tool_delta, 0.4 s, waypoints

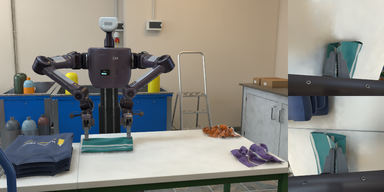R -318 503 1641, 9 80 -59, -12 60 79, 2. L -83 503 1671, 9 80 -59, 13 -60 -79, 2. Base. Camera 1349, 0 16 99, 100 0 0

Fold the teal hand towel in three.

R502525503506500500498 L500475503493500500498 B500500500
